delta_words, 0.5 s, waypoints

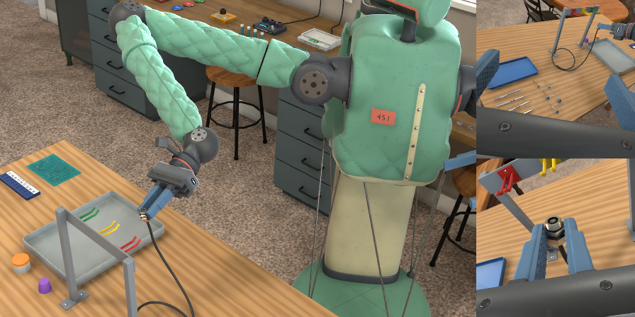R -181 927 1165, -54 35 -76, -75 21 63, 19. L 438 725 1012, -96 26 -13, -14 0 99, 110. Camera 1978, 1 56 83, 100 -2 0

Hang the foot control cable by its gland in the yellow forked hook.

R left 21 up 34 near 20 tipaway 1 ccw 10 tipleft 12 close 19 L right 0 tipaway 0
